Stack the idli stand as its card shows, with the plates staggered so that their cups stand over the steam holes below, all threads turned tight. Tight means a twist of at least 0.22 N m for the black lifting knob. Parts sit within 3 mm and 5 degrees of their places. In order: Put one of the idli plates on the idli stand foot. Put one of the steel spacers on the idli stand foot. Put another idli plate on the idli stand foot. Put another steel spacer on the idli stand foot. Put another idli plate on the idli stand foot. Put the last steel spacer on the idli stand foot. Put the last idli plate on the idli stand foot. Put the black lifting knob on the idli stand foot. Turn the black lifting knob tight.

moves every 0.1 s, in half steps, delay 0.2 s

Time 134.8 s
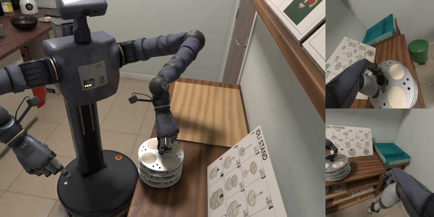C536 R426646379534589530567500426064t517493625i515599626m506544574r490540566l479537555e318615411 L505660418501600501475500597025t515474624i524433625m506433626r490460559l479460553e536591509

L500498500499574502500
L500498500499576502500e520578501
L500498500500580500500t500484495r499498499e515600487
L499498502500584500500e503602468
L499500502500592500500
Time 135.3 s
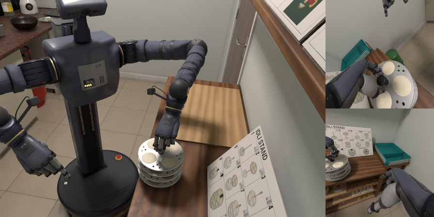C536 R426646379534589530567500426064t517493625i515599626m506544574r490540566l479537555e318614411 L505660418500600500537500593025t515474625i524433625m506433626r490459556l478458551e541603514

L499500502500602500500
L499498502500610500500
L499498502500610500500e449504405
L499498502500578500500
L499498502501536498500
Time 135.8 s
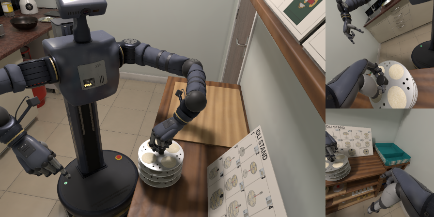C536 R426646379534589530567500426064t517493625i515599626m506544574r490540566l479537555e318614411 L505660418500600500598500522025t514474624i524433625m506433626r490457556l478458551e537620500

hold
hold
L500498500500484500500t501485496i499507498
L500498500500462500500t501493499i499503499m500504499
L502500501499430497500t500501500i500499500m500499500e540498564
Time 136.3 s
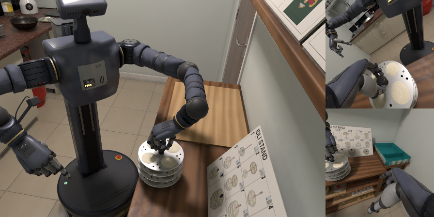C536 R426646379534589531567500426064t517493625i515599626m506544574r490540566l479537555e318614411 L505660418500600500600500497025t514474624i524434625m506434625r490457556l478458551e531620490

L502500501499404497500t500502500i500498500m500498500
L502500501500392500500t500503500i500497500m500497500e542478586
L500500500499392502500t501504500i500496500m500497500e531446578
L500498500497404501500t501502500i500497500e514410558
L499498502497416501500m500497500r500501502l500501501e499404538
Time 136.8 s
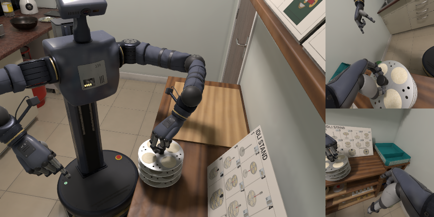C536 R426646379534589531567500426064t517493625i515599626m506544574r490540566l479537555e318614411 L505660418500600501575499566031t513477624i524431625m506431626r490457556l478458551e540618506

L499498502498424499500m500499500r500502504l501502503
L499502502500426500500r500501503l501502505
L500502500500426500500r500501506l500500504
L500500500500426500500t501500500l500500503
L500498500500420500500r500501505
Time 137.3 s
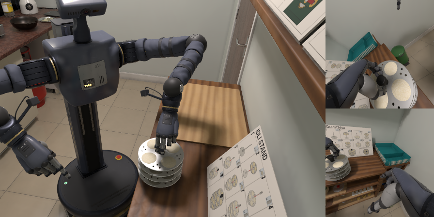C536 R425646379534589530567500426064t517493625i515599626m506544574r490540566l479537555e318614411 L505660418500600500510500600035t514479624i524428625m506428626r490459559l479460555e540597514

L498498499500408500500l500500502
L499500497500398500500r500500502
L499500497500392500500e448478421
L500500500500388500500r500500501l501500501
L500500500503386499500e435494414
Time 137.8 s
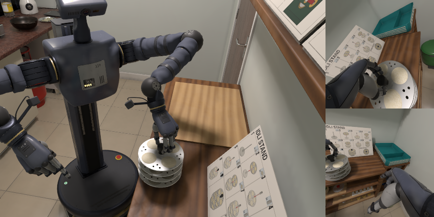C536 R426646379534589530567500426064t517493625i515599626m506544574r490540566l479537555e318614411 L505660418499600500434500575035t515479624i524428625m506428626r490460565l478460558e533590504

L499502502503386499500
L497502501503384499500l500501501e437516424
L497502501502406501500
L497500501502450501500
hold
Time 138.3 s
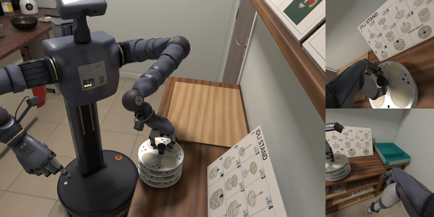C536 R426646379534589530567500426064t517493625i515599626m506544574r490540566l479537555e318614411 L505660418500600499402500483035t515479624i524428625m506428626r490460566l478461559e517590483

hold
Ll501500500
Lt500495500i499505500m501506500
L500500500500506500500
L500500500500510500500t500495500i500505500m500506499
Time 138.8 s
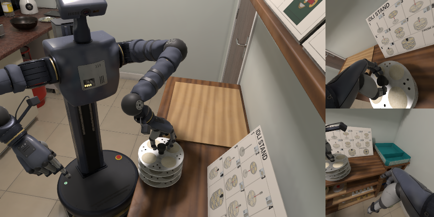C536 R426646379534589530567500426064t517493625i515599626m506544574r490540566l479537555e318614411 L505660418500600500405500470035t515479624i524428625m506428626r490460566l479461560e514591480

L499500502500514500500t499500500m500502499
L499500502500522500500t500494498i500503499m500504498r500500499
L500500500500530500500t500487496i499506498m500507497r500500497l500500498
L500500500500548500500t501482495i499508498m500509497
L500498500499578502500r500500497l501500497e538480550
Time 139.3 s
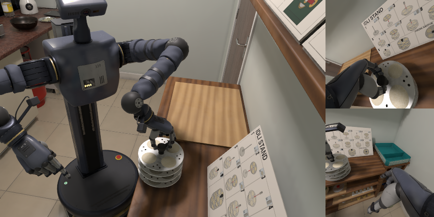C536 R426646379534589531567500426064t516493625i515599626m506544574r490540566l479537555e318614411 L505660418500600500401500484028t516475624i524433625m506433625r490460566l479461559e516591481

L500498500499602502500t501484496i499508498r500500497
L500498500500610500500l501499497
L500498500500610500500r500500497e559508583
L500498500500610500500
L499498502499604502500r500499497l500500498e549524576
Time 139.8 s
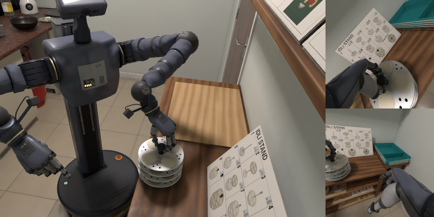C536 R426646379534589531567500426064t517493625i515599626m506544574r490540566l479537555e318614411 L505660418500600500420500560026t515474624i524433625m507434625r490460561l479460555e527588495

L499498502499594502500e533514559
L499498502499584502500
L499498502499578502500r500499498l500499498
L499498502499576502500
L497498501499574502500e517556506
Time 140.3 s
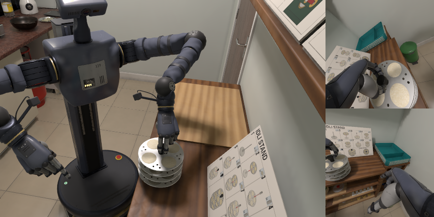C536 R426646379534589531567500426064t516493625i515599626m506544574r490540566l479537555e318614411 L505660418500600500488500599026t516474624i524433625m507433625r490459558l479460553e538593512

L497498501500576500500r500499499l500499499e516584495
L499498502500582500500e509602478
L499498502500588500500e496592458
L499498502500596500500
L499498502500604500500
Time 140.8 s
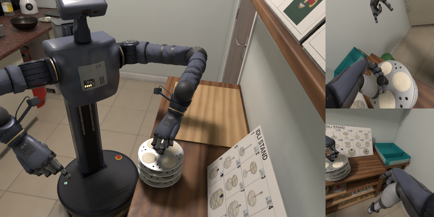C536 R426646379534589530567500426064t516493625i515599626m506544574r490540566l479537555e318615411 L505660418500600500562500579026t516474624i524433625m507433625r490458556l478458551e542611513

L499498502500610500500
L499498502500602500500
L499498502500562500500e465492445
L499498502501522498500
hold
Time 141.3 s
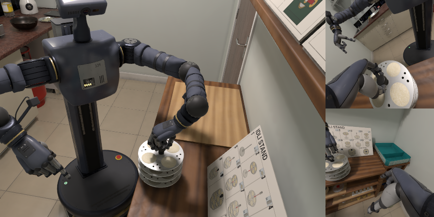C536 R426646379534589531567500426064t517493625i515599626m506544574r490540566l479537555e318614411 L505660418499600500600501500026t516474624i524433625m507434625r490458556l478458551e533621493

hold
L501498503500484500500t500489497i499506498m500505498
L501498503500464500500t500497500i500502500m500502500
L501498503501432498500t500501500i500499500m500499500
L501500503501404498500t501502500i500497500m500498500e549490582
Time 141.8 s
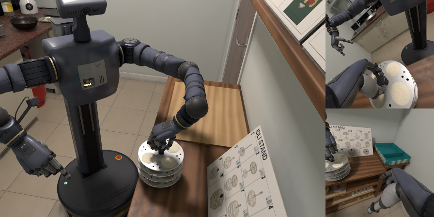C536 R426646379534589531567500426064t516493625i515599626m506544574r490540566l479537555e318614411 L505660418500600500600500504026t515475624i524433625m507433625r490458556l478458551e532620492

L501500503500390500500t501503500i500496500m500497500
L502498501497390501500e532444580
L500498500497402501500t501501500m500499499e514410558
L499500502497416501500m500498499r500501502l500501501e498404535
L497500501498424499500r500501504l500502504
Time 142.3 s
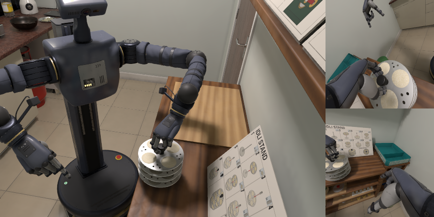C536 R426646379534589530567500426064t517493625i515599626m506544574r490540566l479537555e318614411 L505660418500600501561499579034t515478624i524429625m507430626r490458556l478458551e541614510

L500500500500426500500t499500500l500501503
L500500500499426502500r500501506l501501505e477436488
L500500500500424500500
L500498500500416500500r500501505l500500503
L498500499500408500500r500500502l500500502e465468449
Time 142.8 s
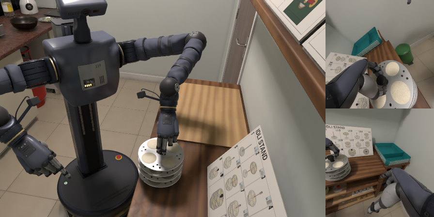C536 R426646379534589530567500426064t517493625i515599626m506544574r490540566l479537555e318614411 L505660418500600500496500600035t515478624i524429625m507428625r490459562l478460556e539594514

L501500498500398500500i499499500r500500502l500501502
L501500498501392498500l501501502e443474421
L498500499501386498500
L497500501502384501500e434496413
L497500501502386501500
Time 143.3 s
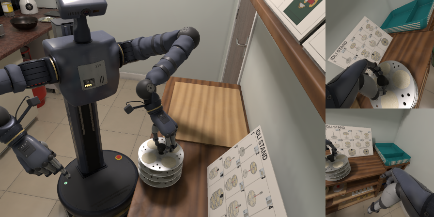C536 R426646379534589530567500426064t517493625i515599626m506544574r490540566l479537555e318614411 L505660418500600499419500559035t515478624i523428625m507428625r491460566l479461559e528585500

L499500502502386501500
L497502501502410501500e453522446
L497502501502454501500
hold
hold
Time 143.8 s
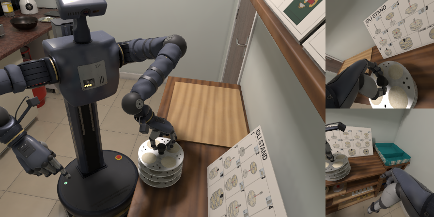C536 R426646379534589531567500426064t517493625i515599626m506544574r490540566l479537555e318614411 L505660418500600499404500472035t515478624i523428625m507428625r491460566l479461559e514588481

hold
hold
Lt500496500i500504500m499504500
L497500501502504501500t500495500i500505500m499505500
L499500502500508500500i500505500
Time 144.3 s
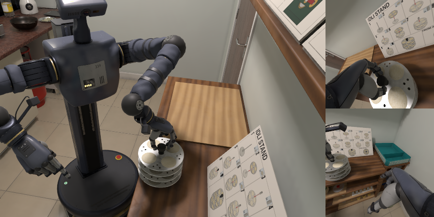C536 R426646379534589530567500426064t517493625i515599626m506544574r490540566l479537555e318615411 L505660418500600500405500470035t515478624i523428625m507428625r491460566l479461559e513588480

L502500501500514500500t500501500m500505500
L502502501500518500500t500493499i500504499m500503499
L500506500500526500500t502476493i499511497m500509496r499500498l500499498
L498510499500538500500t504462484i498517494m500515493r500500497l500500497
L500510500500560500500t504460482i498520493m499517493
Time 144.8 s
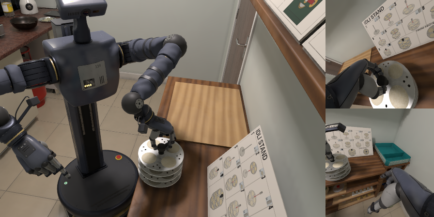C536 R426646379534589530567500426064t517493625i515599626m506544574r490540566l479537555e318615411 L505660418500600500402500481027t516476624i523433625m506434625r491460566l479461559e514588481

L502510501500582500500t504460482i497521493m499518493r500500497l501500498
L503510499500594500500m499518492r500500497l501499498
L503512499502598501500l501499498
L502512501502598501500r500500497l500500498
L502512501501596503500l500500498
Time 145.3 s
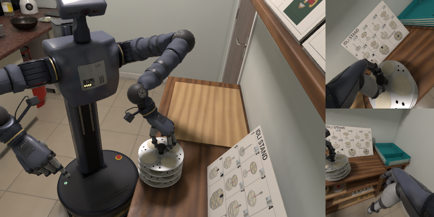C536 R425646380534589530567500426064t517493625i515599626m506544574r490540566l479537555e318615411 L504661418501600500411501545024t515473624i523433625m505434624r490460561l479460555e523586492

L500512500501596503500
L500514500500598500500i498522492r500499497l500499498
L500514500500598500500
L500514500502596501500
L500512500501594503500
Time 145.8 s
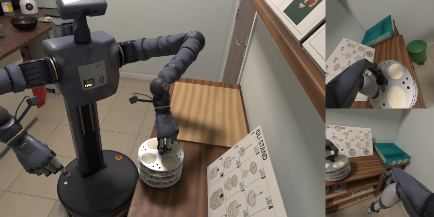C536 R426646380534589530567500426064t517493625i515599626m506544574r490540566l479537555e318615411 L505661418501600500479500598024t515472624i523433625m505434624r491460558l479460552e536593510

L500514500501596503500t504461482r499499499l500499499
L500514500500598500500
L500514500500598500500
L500514500502598501500m501518493r500498499
L500514500502598501500
